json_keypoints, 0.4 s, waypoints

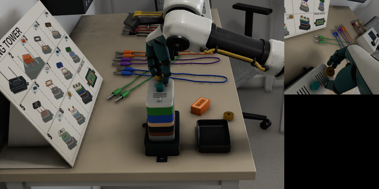R 565 -338 1000, 0 1 -100, 32 -95 -1, 32, tips 15 23 124, 24 70 125, 7 71 125, -10 40 66, -21 39 59. Base. Camera 599 524 1441, 1 -87 -50, -100 3 -8
{"arm": {"points": [564.7, -339.3, 1120.4, 556.7, -313.5, 1000.6, 573.5, -362.9, 1000.2], "thumb": [15.0, 23.3, 124.3], "index": [23.5, 70.1, 125.3], "middle": [6.5, 70.8, 125.2], "ring": [-9.9, 39.7, 65.8], "little": [-21.1, 39.5, 59.3]}, "base": [0.0, 0.0, 0.000]}

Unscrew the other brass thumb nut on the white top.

{"arm": {"points": [566.6, -337.8, 1121.1, 572.8, -320.4, 1001.1, 560.0, -355.5, 1001.1], "thumb": [15.1, 29.9, 124.3], "index": [23.5, 62.9, 125.4], "middle": [6.5, 63.7, 125.3], "ring": [-9.9, 39.6, 65.6], "little": [-20.8, 39.5, 59.6]}, "base": [0.0, 0.1, 0.000]}
